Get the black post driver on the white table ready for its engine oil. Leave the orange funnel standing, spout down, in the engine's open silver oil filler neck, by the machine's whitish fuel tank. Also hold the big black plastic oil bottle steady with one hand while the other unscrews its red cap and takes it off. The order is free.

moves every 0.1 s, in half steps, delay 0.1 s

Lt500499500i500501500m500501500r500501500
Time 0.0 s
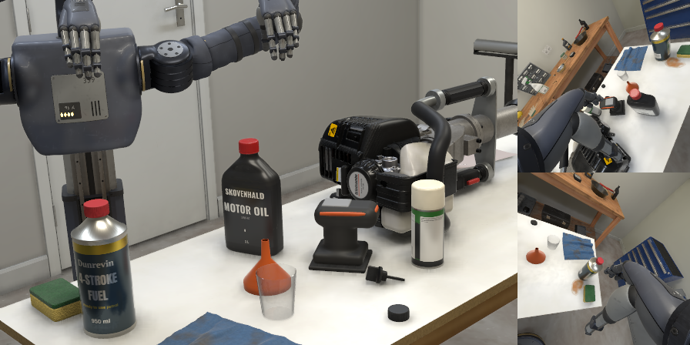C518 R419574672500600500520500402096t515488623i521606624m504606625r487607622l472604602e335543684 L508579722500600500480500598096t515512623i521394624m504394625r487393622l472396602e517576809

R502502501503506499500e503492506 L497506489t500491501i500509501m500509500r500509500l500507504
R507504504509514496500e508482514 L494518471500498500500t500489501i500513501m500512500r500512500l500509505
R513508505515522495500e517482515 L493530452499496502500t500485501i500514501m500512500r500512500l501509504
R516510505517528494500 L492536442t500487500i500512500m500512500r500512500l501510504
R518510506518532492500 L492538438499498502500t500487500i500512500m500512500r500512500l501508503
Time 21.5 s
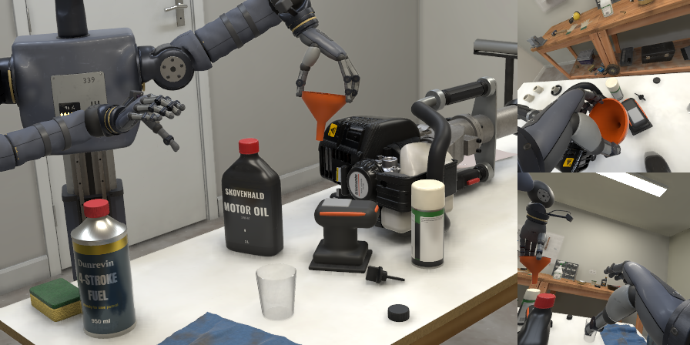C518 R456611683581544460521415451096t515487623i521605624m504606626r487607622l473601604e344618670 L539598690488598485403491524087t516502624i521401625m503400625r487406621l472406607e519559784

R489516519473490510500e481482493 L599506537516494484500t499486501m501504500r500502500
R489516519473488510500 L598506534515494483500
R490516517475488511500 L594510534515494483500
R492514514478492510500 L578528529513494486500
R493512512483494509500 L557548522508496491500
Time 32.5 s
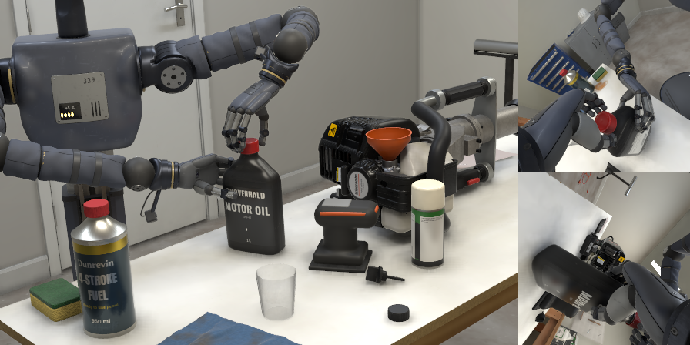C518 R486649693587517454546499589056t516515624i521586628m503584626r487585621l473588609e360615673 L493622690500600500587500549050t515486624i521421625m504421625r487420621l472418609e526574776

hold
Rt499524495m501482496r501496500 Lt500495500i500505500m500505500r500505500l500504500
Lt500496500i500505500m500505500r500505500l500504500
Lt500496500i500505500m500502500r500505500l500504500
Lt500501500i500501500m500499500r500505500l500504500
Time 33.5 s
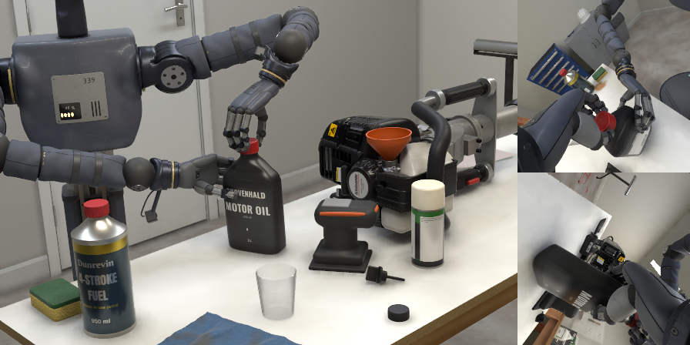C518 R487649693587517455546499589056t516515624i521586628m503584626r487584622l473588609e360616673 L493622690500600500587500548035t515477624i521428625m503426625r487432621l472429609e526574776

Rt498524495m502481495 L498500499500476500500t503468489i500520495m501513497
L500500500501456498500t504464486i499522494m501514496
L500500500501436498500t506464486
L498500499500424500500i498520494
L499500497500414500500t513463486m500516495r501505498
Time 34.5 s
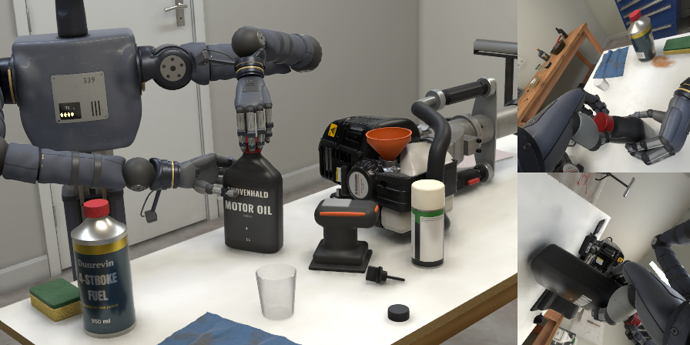C518 R486649693588517455545499589056t514514625i521586628m504584626r488585622l473588609e359617673 L492622689500600500479500598033t520475624i523429626m504426625r488436621l472431609e527583783

L502500497500402500500t504472490m500512496r500499500e473368443
L500500496499396502500t497478493i498517495m501510497r500496501
L499500497499392502500t495477492i498518495m501510497e445376401
R499498497 L499498497500392500500t495477493i499516496m501509498r500501500
Rt501525495m501482496 L498498499500404500500
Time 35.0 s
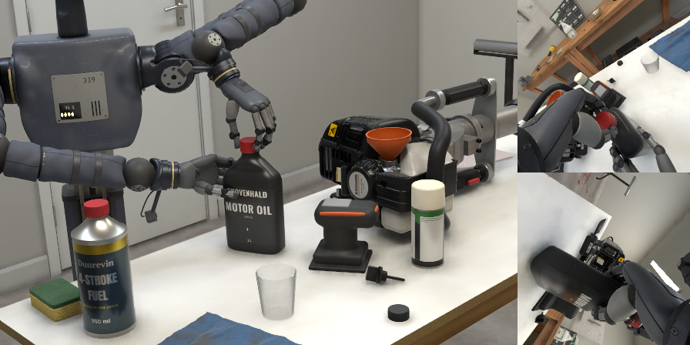C518 R486649693588517455546499589056t514514625i521586628m504584626r488585622l473588609e360616673 L493622689500600500409500541033t522476624i521429625m503427625r488435621l472431609e515550762

L498498499500428500500t497476492
L500500500499456502500m502511497r499500500
L501500503t498472490i499517495m502512496
L500500504501496503500t499469488i499519494m502513496r500501500
Lt500465487i498521494m501514496
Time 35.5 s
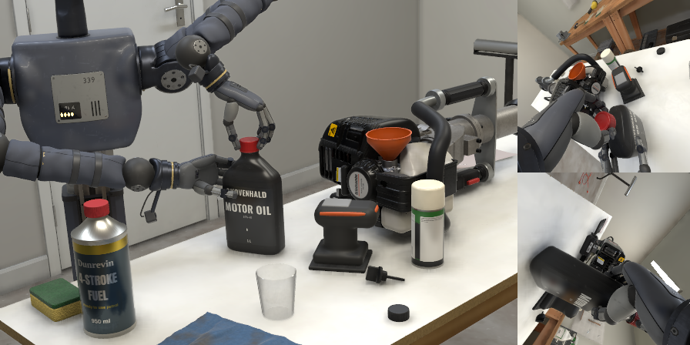C518 R486649693587517455546500589056t514514624i521586628m505584626r488585622l473588609e360615673 L493622689500600500400500505033t519476624i522429625m504426625r487436621l472431609e509544752

L497500501r501501500
L497500501500498500500t499482495i499510498m500507498
L499500502499496502500t501500500i501500500m501500500r499500500
L499500502499494502500t500502500i501499500m500499500r499498500l500498500
Rt502524495 L499500502499494502500t500503500i500497500m500497500r499497500l500497500
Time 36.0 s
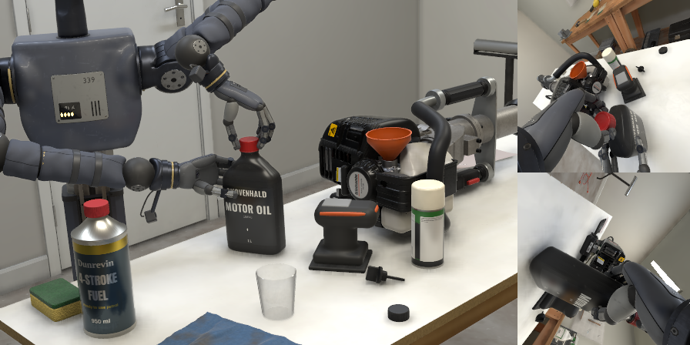C518 R486649693587517455546500589056t514514624i521586628m505584626r488585622l473588609e360615673 L493622688500600500400500502036t519478624i522428625m504425625r487435621l472431609e508544752

Lt500503500i500497500m500497500r500495500l500495500
L499500502500502500500t499510500i499492500m500493500r500488500l500488500
L499500502500520500500t498508500i499492500r501487500l500489500
L499500502500548500500t497506500i499492500m500497500
L499500502500574500500t497502500i499499500m500501500
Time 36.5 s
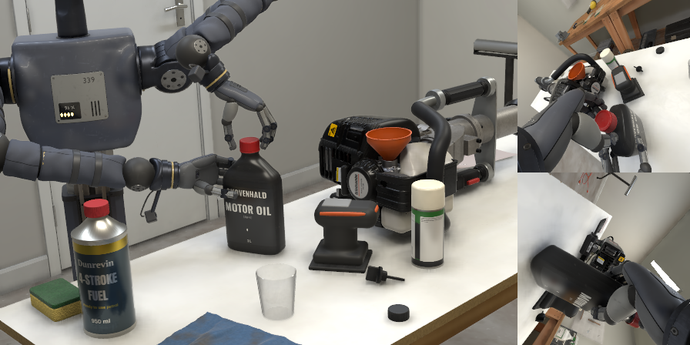C518 R486649692587517454546499589056t516514624i521586628m505584626r488585622l473588609e360615673 L493622689500600500401500517054t518486624i521418625m504418625r487421621l472418610e510545756

L499500502500592500500e561572589
L499498502499602502500
L499500502500602500500
L499500502500600500500
L497500501500598500500
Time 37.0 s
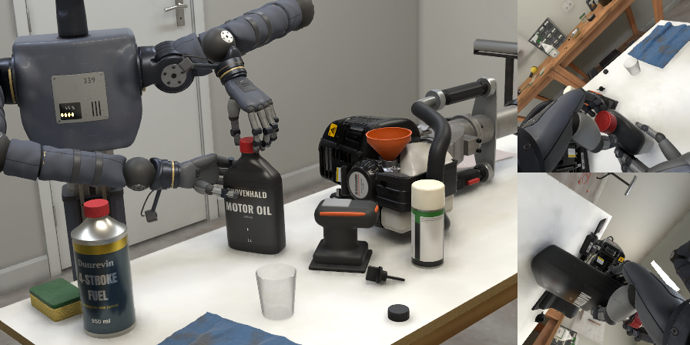C518 R487649693587517455546499589056t516515624i521586628m504584626r488585622l473588609e360615673 L493622689499600500451499587053t516487624i521419625m504419625r488420621l472417609e525573779

L497500501498598499500
L499500502499598497500
L499500502501596498500
L500500500500594500500
L500500500500594500500
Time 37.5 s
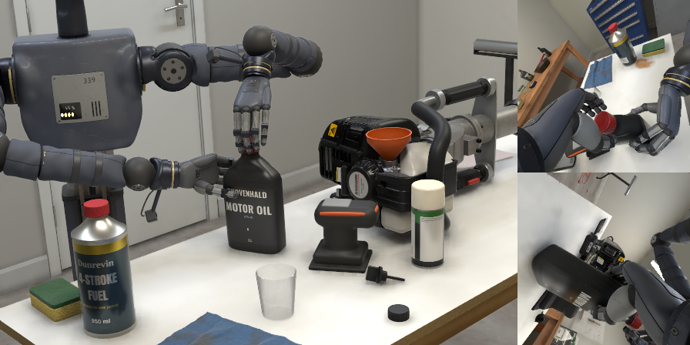C518 R487649693587517455546499589056t516515624i521586628m504584626r488585622l473588609e360616673 L492622690499600501537500593053t516487624i521419625m504419625r488420621l472417609e527594783

L502500501500592500500e496408486
L502500501498592499500
L500500500498576499500
L498498499500540500500
L498500499500512500500
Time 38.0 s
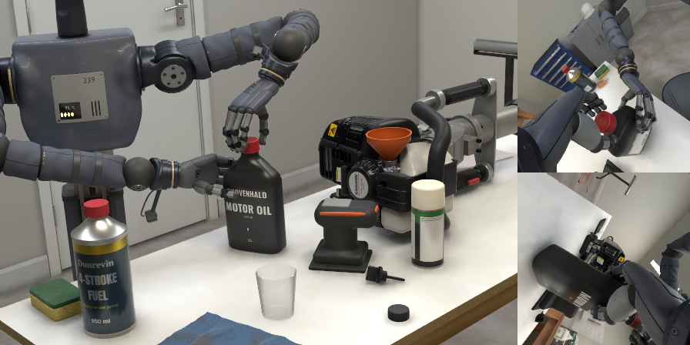C518 R486649693587517455546499589056t516515624i521587628m504584626r488585622l473588609e360616673 L493622689500600500587500549053t516487624i521419625m504419625r488420621l472417609e526575776

Rt499524496 L499500502
hold
hold
Lt499496500i500503500m500504500r500503500l501502500
Lt499494500i500505500m500505500r500505500l501504500
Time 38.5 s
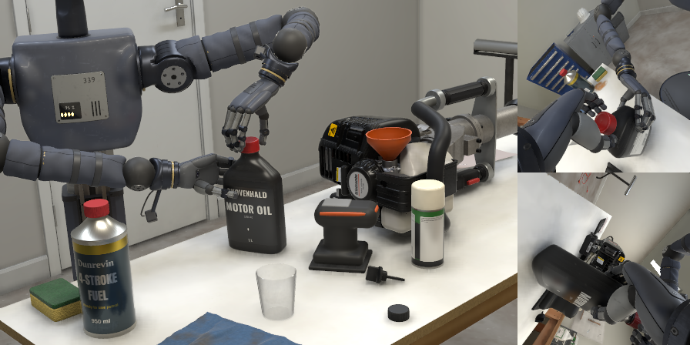C518 R487649693587517455546499589056t516515625i521587628m504584626r488585622l473588609e360616673 L493622690500600500587500548052t516487624i521420625m504420625r488420621l472418609e526575776

Lm500505500
Lt500495500i500505500m500505500r500505500l500504500
Lt500496500i500505500m500505500r500504500l500504500
Lt500496500i500505500m500505500r500504500
Lt500501500i500505500m500501500r500504500l500504500
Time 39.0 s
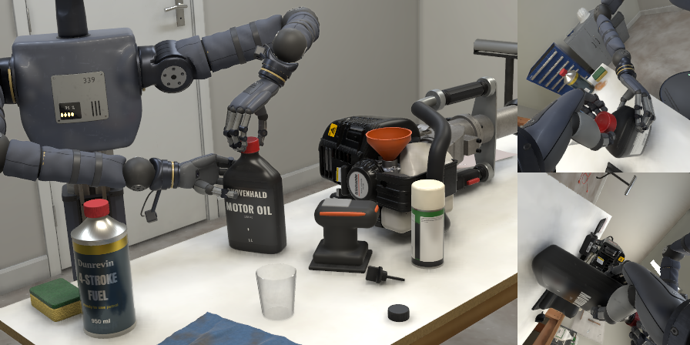C518 R487649693587517455546499589056t516515625i521587628m504584626r488585622l473588609e360616673 L493622690500600500587500549039t515481625i521427625m504427626r488428621l473424609e526575776

Lt500496499i500502499m500501499r500505500l500506500
Rt498524495m501481495 Lt501487498i500505499m501503499
Lt501483497i500505499m501504499
L498500499500498500500t501485497i500506499
L498500499500476500500t501486497i500508499m500506499r500501500l500502500
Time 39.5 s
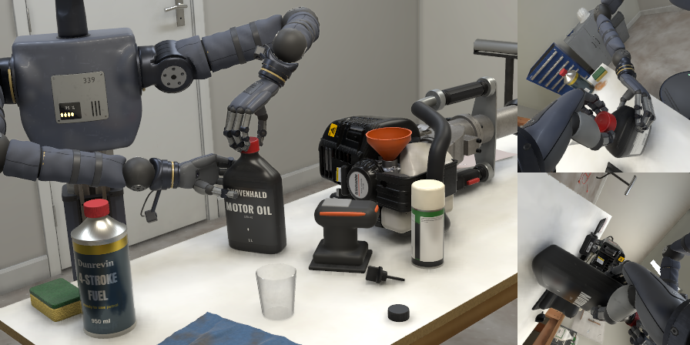C518 R486649693587517454546499589056t516515625i521587628m504584625r488585622l473588609e360616673 L493622690500600500587500549037t515479624i521427625m504427626r488433621l473430609e526575776

L499500502500448500500
L499500502500426500500m500507498
L498500499500414500500
L498500496500406500500t502485497i499509498
L498498496500402500500t502482496i499510498m500507498
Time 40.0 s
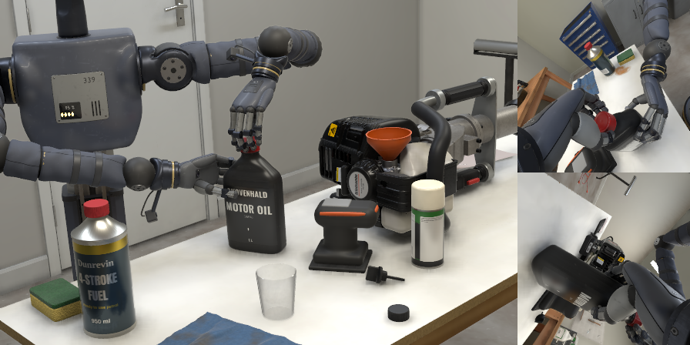C518 R487649693587517455546499589056t515515625i521587628m504584625r488585622l473588609e360616673 L493622690500600500539500592036t515479624i522428626m504427625r488433621l473432609e527595783

L498498496500402500500t502480495m500508498
L498498499500404500500e497410498
L500498500500406500500t503481496
L499500497500406500500t502487497i499508498m501506498e474344462
L499498497500406500500
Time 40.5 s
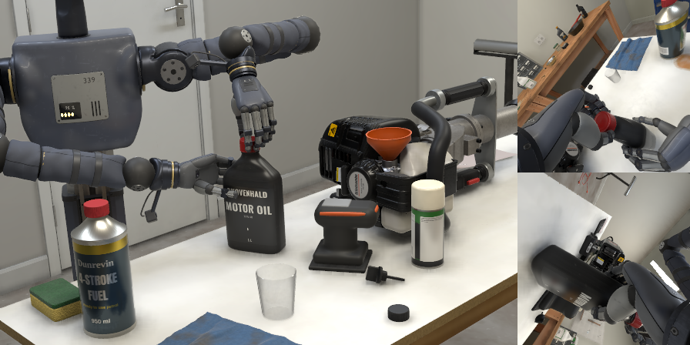C518 R486649693588517455546499589056t515515625i521587628m504585625r488585622l473588609e360616673 L493622689500600500454500589036t515479624i521428626m504427625r488433621l473432609e525572780

L499500497500404500500
L499500497499402502500m500506499
L501498498501400503500
L501498498502414501500
L500500500500434500500
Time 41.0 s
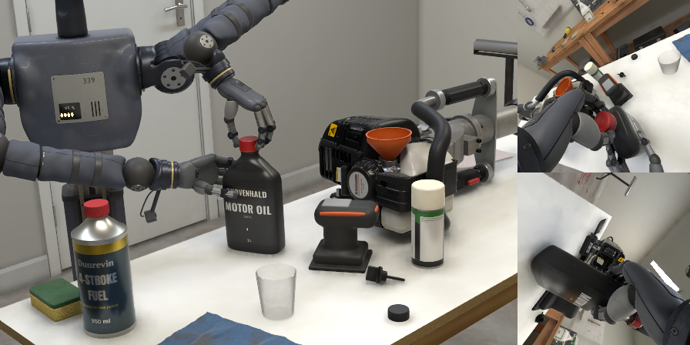C518 R486649693587517455546499589056t515515625i521587628m504585625r488585622l473588609e360616673 L493621689500600500403500523036t516479624i521428625m504427625r488433621l473432609e510545757

L499496502500458500500t501485497m500507498
L499490502500478500500t500487498
L500490500499490502500t500485497i500509498
Lt500487498i500508499
hold
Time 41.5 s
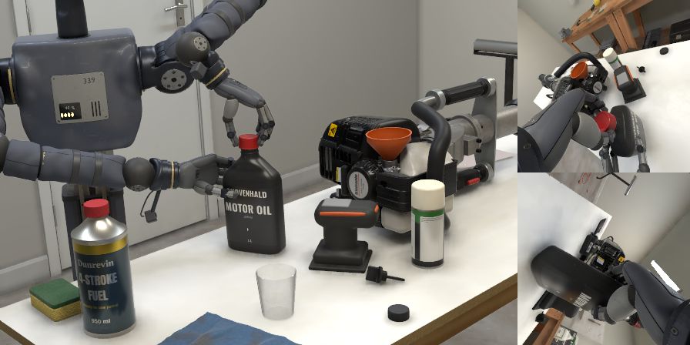C518 R486649693587517454546499589056t515515625i521587628m504585625r488585622l473588609e360616673 L493620689500600500400500502036t516479624i521428625m503427625r488433621l473432609e507542753

hold
L499496502
L499488502t500487497i499508498
L501474503
L508456507500508500500e510500531
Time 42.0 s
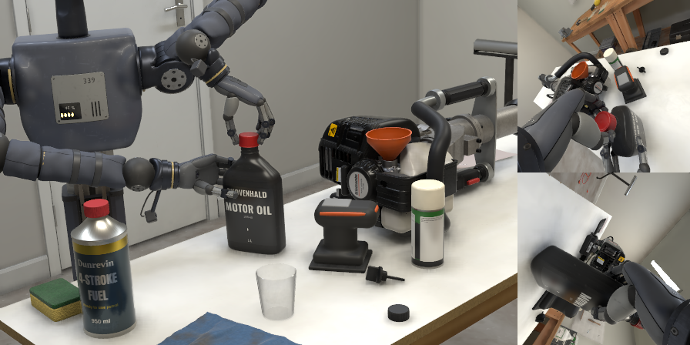C518 R486649693587517455546499589056t515515625i521587628m504585625r488585622l473588609e360616673 L493617689500600500400500502036t516479624i521428625m503427625r488433621l473432609e506541754

L517448515500516500500e522510550
L532466528501526498500
L545490538501534498500
Rt500524495 L550504541500536500500t500485497m501506499
L549508540500536500500t500483496i500509498
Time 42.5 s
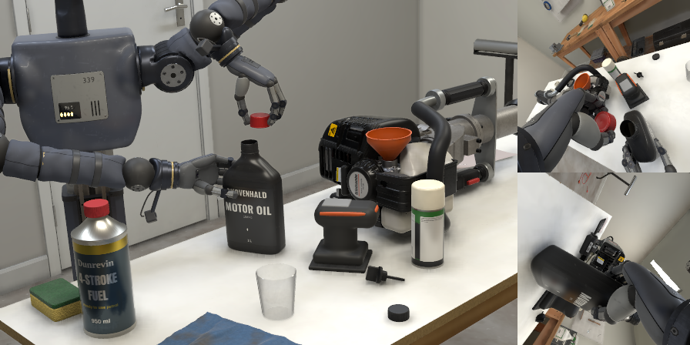C518 R486649693587517455546499589056t515515625i521587628m504585625r488585622l473588609e360616673 L502611696500600500404500526036t515479624i521428625m503427625r488433621l473432609e517552773

L546508536500536500500t500481495i500510498m501507498
L543508534500534500500t501480495
L533512526501530498500m500508498e540696514
L520516517501526498500i499511498e521696475
L518518513501520498500e502662473
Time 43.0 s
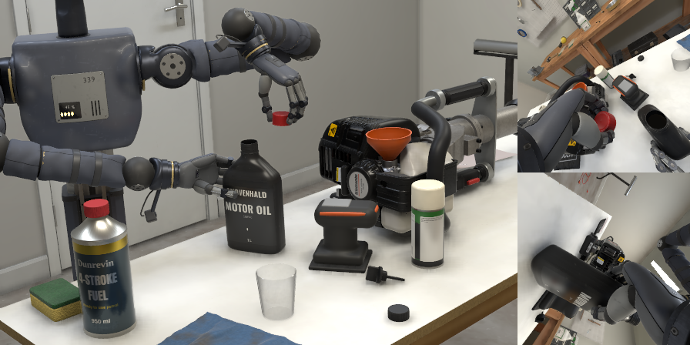C518 R487649693587517455546499589056t515515625i521587628m504585625r488585622l473588609e360616673 L512614704499600499415500553036t515478624i522428625m504427626r488433621l473432609e527596783

L515518514501518498500e489620487
L514538515503524499500e479604508
L515566514501532498500t502482496i499510498e466600538
L513592510500536500500e458590564
L508602507500538500500t502481496i499511498e451580569
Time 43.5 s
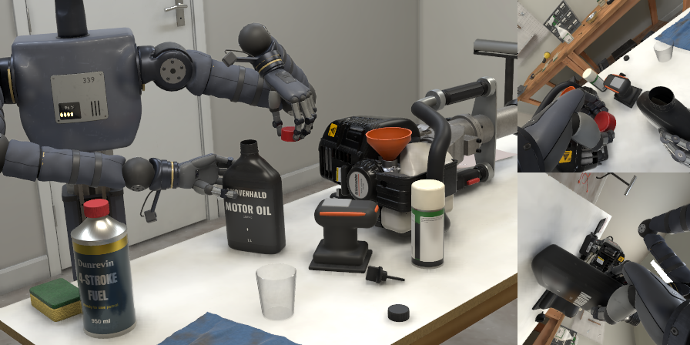C518 R486649693587517455546499589056t516515625i521587628m504585625r488585622l473588609e360616673 L516627707499600500432500573036t515478624i521428625m503427626r488433621l473432609e520625788

L502606504500538500500e443578562
L500610500501538498500
L500610500501538498500
L502610501498538499500
L502604501498536499500
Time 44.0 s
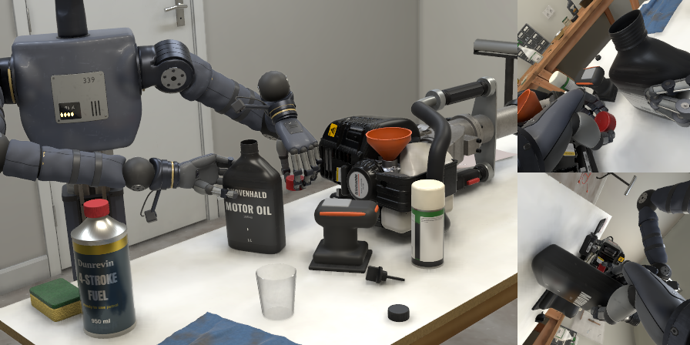C518 R486649693587517455546499589056t516515625i521587628m504585625r488585622l473588609e360616673 L516657708500600500461500592036t515478624i521428626m503427626r488433621l473432609e505642803

L501596503500532500500
L502580501500524500500
L500564500500516500500
L500546500500510500500t501482496
L500530500t500488497i500508498m501507498
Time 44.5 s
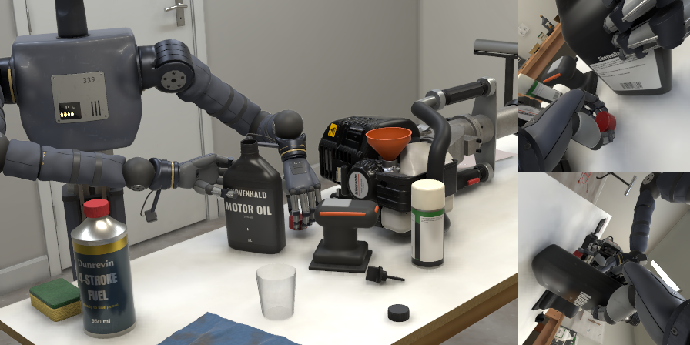C518 R486649693587517455546499589056t516515625i521587628m504585625r488585622l473588609e360616673 L517677708500600501481499598036t515478624i521428626m503427626r488433621l473432609e499646808

L498516499
hold
Lt500486497m501506498
L500498500
Rt499521496m500482496 Lt501487498i499506499m500505499
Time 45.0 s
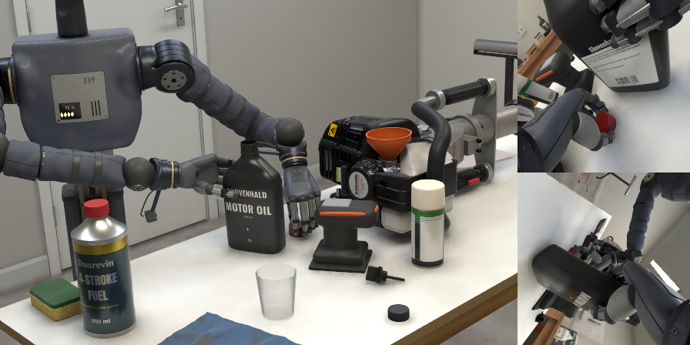C518 R486649693587517455546499589056t516515625i521587628m504585625r488585622l473588609e360616673 L517679708500600500481500598036t514479624i521429625m504427625r488433621l473432609e498647808

Rt499510499i500499500m500492499r500498500 L500500500t501494499i500503499m500502499
Rt500499500i500501500m500501500r500501500 L500502500t500501500i500499500m499500500
Rt500498500i500502500m501502500r500502500l500502499 L500500500t500502500i500498500m500498500r500498500l500498500
Rt500498500i500503500m501503500r500503500l500503499 Lt500503500i500497500m500497500r500496500l500496500
Rt500497500i500504500m500503500r500504500l500505498 L500496500t500504500i500496500m500496500r500495500l500495500
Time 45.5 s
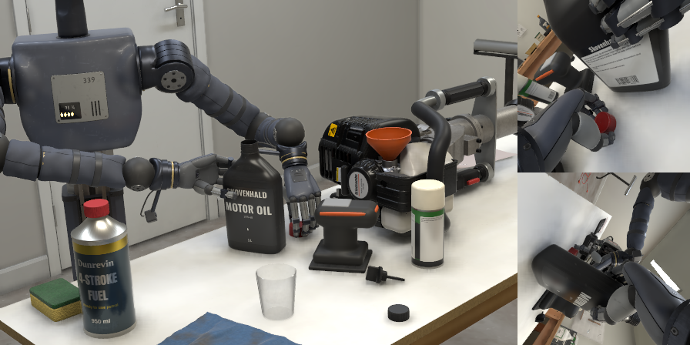C518 R486649693587517455546499589061t516512625i521589628m504588625r487587622l474588609e360616673 L517679708500600500481500598041t515482624i521427625m504425626r488432621l473430609e498647808

R497498501t500485500i500508499m500509500r500509500l499510496 L500494500t500509500i500491500m500491500r500487500l500485500
R488494505t500477499i500511498m500519499r500516499l499514494e489496496 L498486499i500491500m500491500r500486500l501487500
R477490512i500511497m500520498r500512500e486486492 L498478499i500493500r500488500
R462482522i500509497m500510499r500508500l499507497 L498460499l500495499
R447476532m500501500r500504500l499504498 L499442502
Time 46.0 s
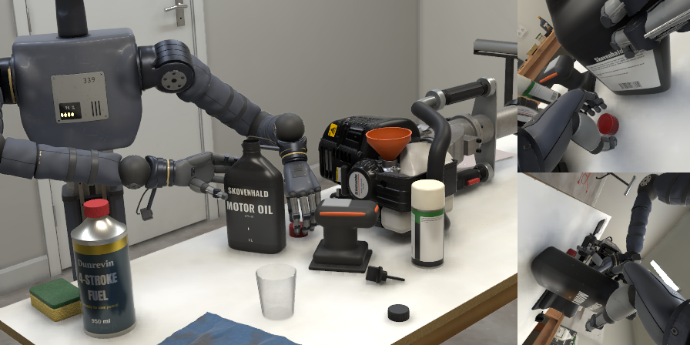C518 R482647695587517455546499589096t516490624i521602626m504609624r487603621l473602604e357612671 L517674708500600500481499598059t514490624i521417625m504415625r488416621l473415609e500646807

R435472536m500496501r500502500 L499430502
R431470539 L500430500
R441474533 L500440500
R455480525 L500454500
R476488514t499500500 L500474500
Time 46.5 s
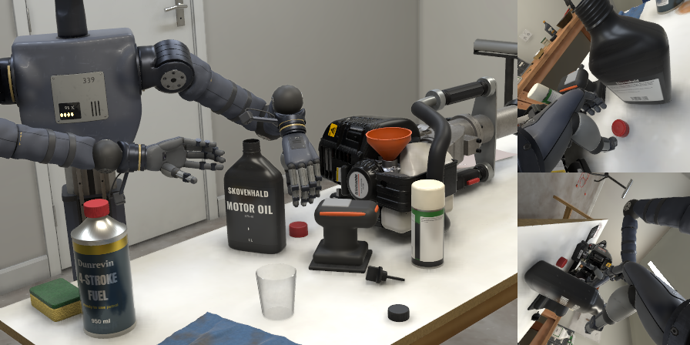C518 R466640704587517454546499589096t516489623i521602625m504605625r487605621l472604603e349600667 L517657708500600500481500598060t515491624i521416625m504415625r488415621l472413609e505641805

R492496507i500502499 L501490498
hold
R500500500 L500500500
hold
hold
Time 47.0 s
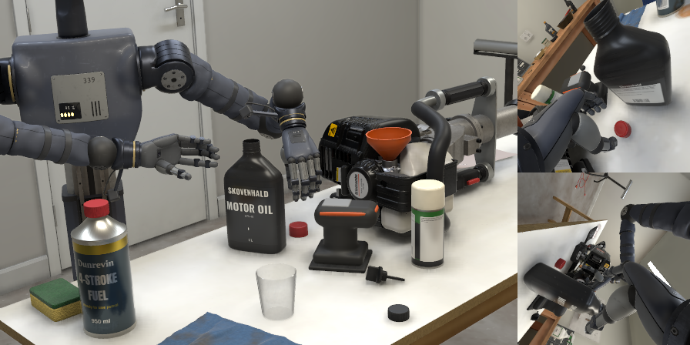C518 R465640705587517454546499589096t515489623i521600626m504605625r487605621l472604603e348599667 L517656708500600500481500598060t515491624i521416625m504415625r488415621l472413609e506640804

hold
hold
hold
hold
hold
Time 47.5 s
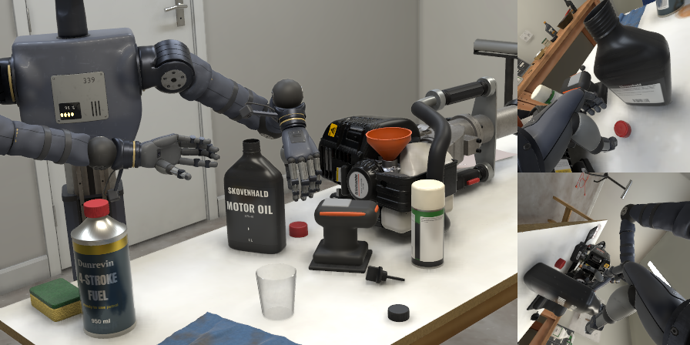C518 R465640705587517454546499589096t515489623i521600626m504605625r487605621l472604603e348599667 L517656708500600500481500598060t515491624i521416625m504415625r488415621l472413609e506640804

hold
hold
hold
hold
hold
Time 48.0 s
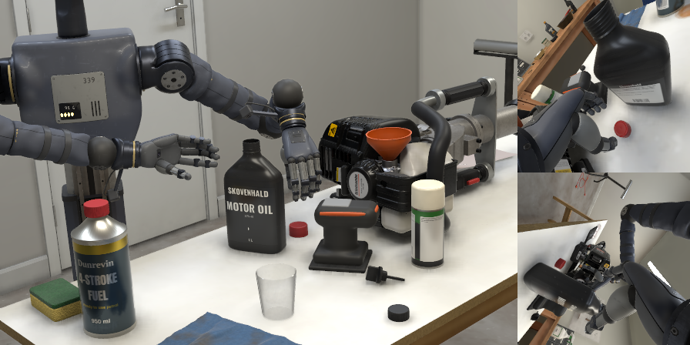C518 R465640705587517454546499589096t515489623i521600626m504605625r487605621l472604603e348599667 L517656708500600500481500598060t515491624i521416625m504415625r488415621l472413609e506640804

hold
hold
hold
hold
hold
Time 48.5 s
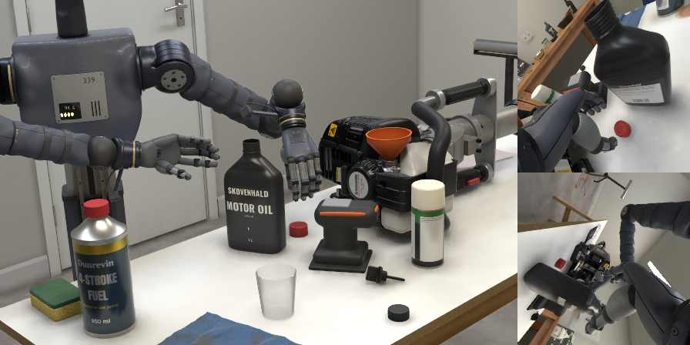C518 R465640705587517454546499589096t515489623i521600626m504605625r487605621l472604603e348599667 L517656708500600500481500598060t515491624i521416625m504415625r488415621l472413609e506640804

done
